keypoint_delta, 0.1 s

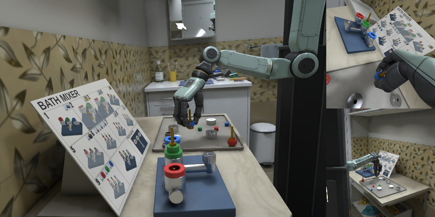R 85 253 822, 0 100 1, -84 0 -55, 24, tips 20 34 148, 31 77 150, 8 77 150, -13 52 68. Base. Camera 337, -2 23 97, 100 7 0

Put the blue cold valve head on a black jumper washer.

R484482461485500494517499503t501511497i499494498m500495498r500500500
